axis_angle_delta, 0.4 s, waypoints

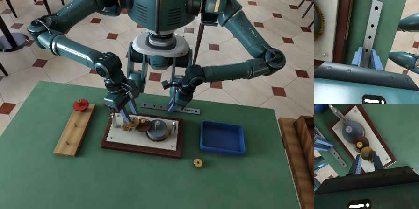R 493 -44 971, 13 29 -95, 92 -40 1, 32. L 351 96 867, 0 -33 -94, -100 0 0, 26. Base. Camera 924 87 1586, -62 -6 -78, -13 99 3

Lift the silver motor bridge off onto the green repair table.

right position: 0.0 0.0 -2.4; rotation: 0.51 0.26 0.82 0.3
left position: 0.0 0.0 0.0; rotation: 0.47 0.24 0.85 0.5; gripper: 0.0
base: 0.0 0.0 0.0
